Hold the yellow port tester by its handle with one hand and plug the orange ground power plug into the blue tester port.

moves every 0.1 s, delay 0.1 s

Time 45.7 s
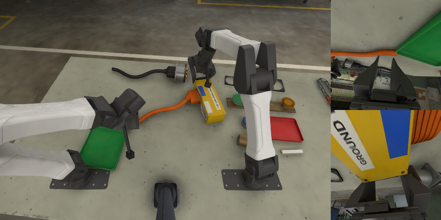C555 R538651399490596525402496479063 L467646337508578562401512498034

R473499450494488502500
R475501449493489501500
R476502450493489501500
R480502459495490500500
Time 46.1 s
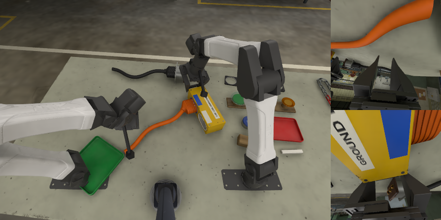C555 R530650389486596526405495468063 L467646337508578562401512498034

R484503468498492500500
R489502479499494500500
R493502486499496500500
R496502488498497499500
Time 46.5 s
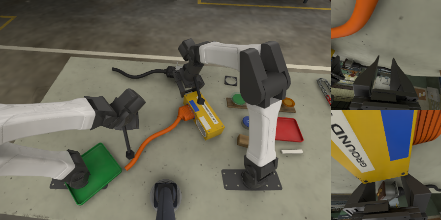C555 R523650381484594529409497459063 L467646337508578562401512498034

hold
hold
R496501492498498501512 L495497497495496495500
R495498496500499501500 L490493492488491491500
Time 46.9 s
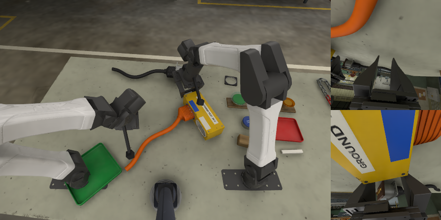C555 R522650381485594530409498459063 L467646337508578562401512498034

R495488495 L483492486481486488500
R497475494500499502500 L478494481476482487500
R500462495 L472500474473479488500
R499454494 L471506468472478490500
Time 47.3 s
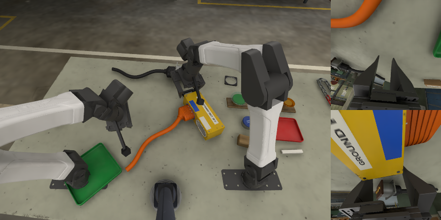C555 R522647380484594530409498459075 L460644333511589543406523476034

R498455497 L472513464473478493500
R499464499 L474518463475479495500
R498480499 L480517468480483497500
R498491497 L485513477485488498500
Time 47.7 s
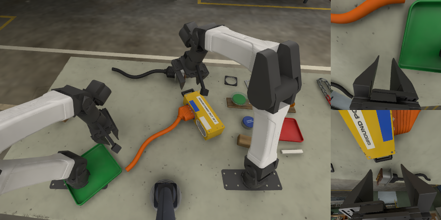C555 R523631379483594531409497459075 L449648319513599511419517443034

L491509485491493500500
hold
L493509485493499504500
hold
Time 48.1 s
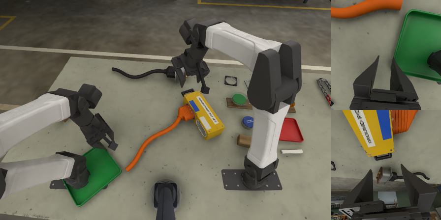C555 R523629379483594530409497459075 L446649317517598505427516434034

L494508487494500503500
L500501492497500500500
L504495497499500499500
L500495496495498503500
L494497495492497507500
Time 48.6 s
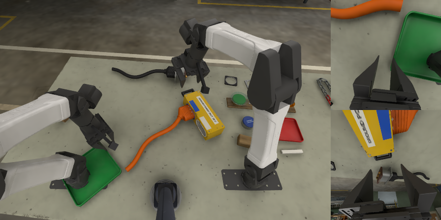C555 R523629379483594530409497459075 L447649316518598504427516433034

L490500493493498507500
L489502493
hold
L497501498
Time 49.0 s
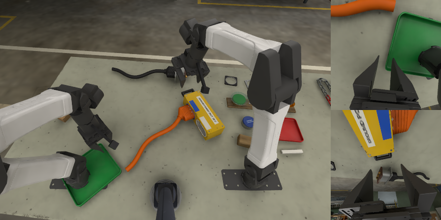C555 R523629379483594530409497459075 L444648314510599497428505431034

hold
L499501499
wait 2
L499505499
L498510499500501501500
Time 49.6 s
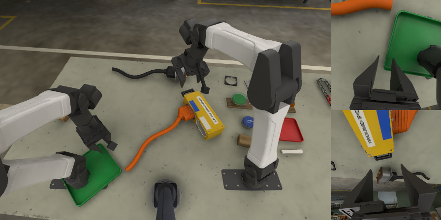C555 R523629379483594530409497459075 L444649313510599497428505431034

L498511499
L499509500
L500506500
L499505500
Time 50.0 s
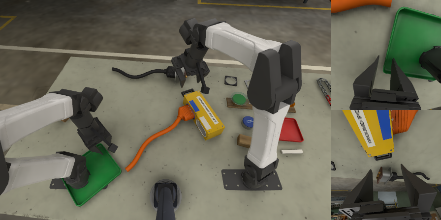C555 R523629379483594530409497459075 L443652313510599497428505431034

hold
hold
L499502499500500500466
hold
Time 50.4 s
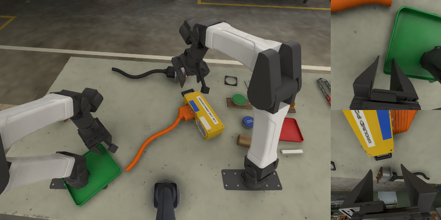C555 R523629379483594530409497459075 L443653313510599497428505431034

L500502500
hold
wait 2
L499501505500498501500
L498500511501497500500
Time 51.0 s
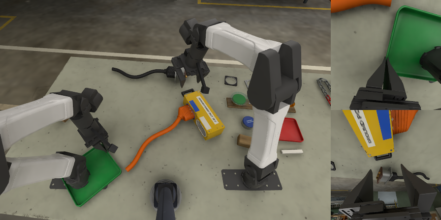C555 R523629379483594530409497459075 L443653313510599497428505431002

L498499517501495500500
L498499523501492500500
L497498531501490500500
L496498536501488499500
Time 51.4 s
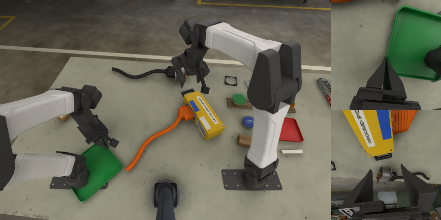C555 R523629379483594530409497459075 L443653318510599497432505427002

L496498539501487499500
L496499539500487499500
L495500540500486499500
L495501539500486499500
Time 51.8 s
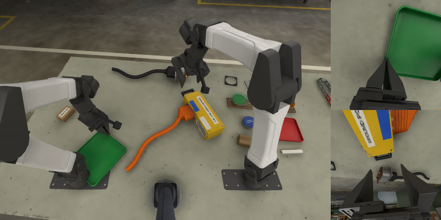C555 R523629379483594530409497459075 L441653333511599499445505417002

L496500539501486499500
L497500541501486499500
L498500541501485499500
L498499541501485499500
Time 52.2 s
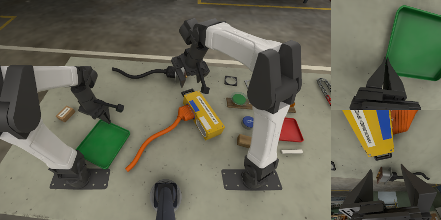C555 R523629379483594530409497459075 L439653347511599501462505408002

L498500541501485499500
L498500541500485500500
L499501536500487500500
L498501530500489500500
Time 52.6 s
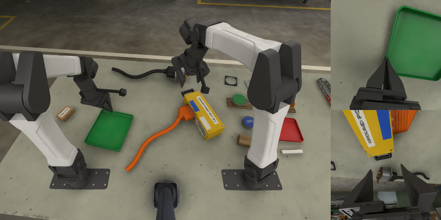C555 R523629379483594530409497459075 L439653362511599503481505402002

L498501521501492500500
L498502514501495500500
L498502508
L498502505500498501500
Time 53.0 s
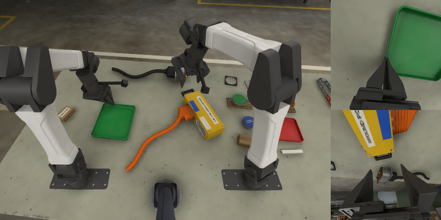C555 R523629379483594530409497459075 L439653370512599504491505401002

hold
hold
L498502504501499500528
hold
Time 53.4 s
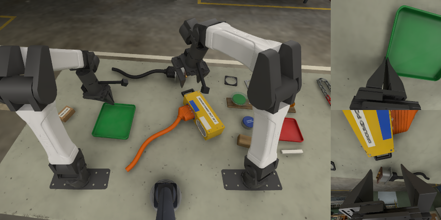C555 R523629379483594530409497459075 L439653370512599504492505400002

hold
hold
L498501499499499501505
L499492499
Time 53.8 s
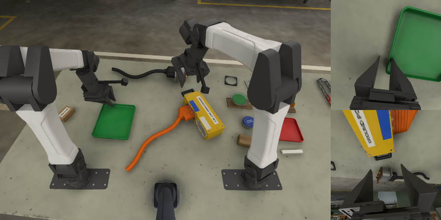C555 R523629379483594530409497459075 L439653372512599505492506401030

L499481499500500500512
L497470499503503500500
L497463497506507500518
L494461494510512501500
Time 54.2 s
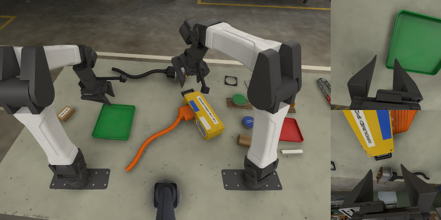C555 R523629379483594530409497459075 L438645371512599506490507401058

L492464491513515501510
L492469492513515501500
L493477494510512501500
L496487496505507501500
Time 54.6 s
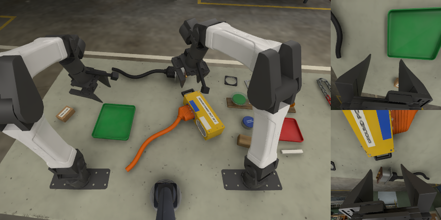C555 R523629379483594530409497459075 L435631368513597520471523407075

hold
L500498499501501500500
hold
hold
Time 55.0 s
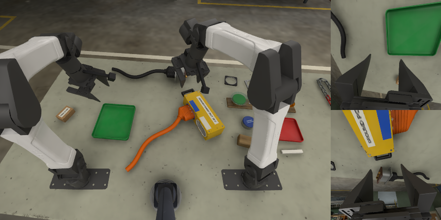C555 R523629379483594530409497459075 L435630367514597522467525409075

hold
hold
hold
hold
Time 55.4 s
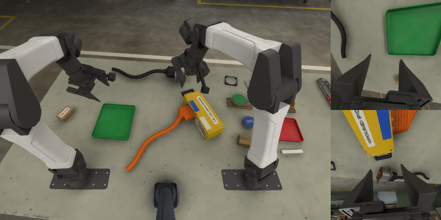C555 R523629379483594530409497459075 L435630367513597522467525409075

hold
hold
hold
hold
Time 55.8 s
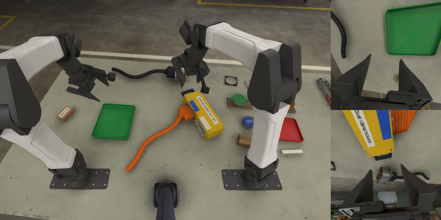C555 R523629379483594530409497459075 L435630367513597522467525409075

done
